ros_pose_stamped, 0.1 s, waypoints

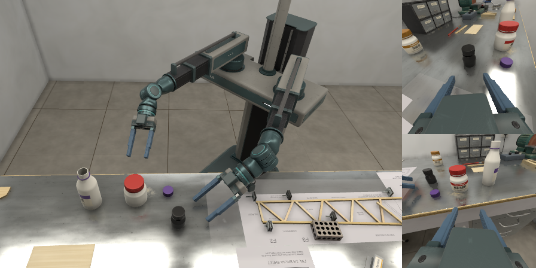R 799 -20 37, 73 50 -47, 51 -85 -11, 52. L 802 284 28, 82 -28 -50, -33 -94 -1, 68. Camera 1209 564 772, -59 -45 -67, -65 75 6
right_pose: {position: {x: 0.7992, y: -0.0201, z: 0.0372}, orientation: {x: -0.833, y: -0.202, z: -0.482, w: 0.184}}
right_gripper: {position: 0.0520}
left_pose: {position: {x: 0.8019, y: 0.2838, z: 0.0285}, orientation: {x: 0.855, y: -0.146, z: 0.492, w: 0.079}}
left_gripper: {position: 0.0681}

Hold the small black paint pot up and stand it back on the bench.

right_pose: {position: {x: 0.7993, y: -0.0200, z: 0.0369}, orientation: {x: -0.838, y: -0.177, z: -0.476, w: 0.200}}
left_pose: {position: {x: 0.8044, y: 0.2828, z: 0.0280}, orientation: {x: 0.855, y: -0.146, z: 0.491, w: 0.079}}
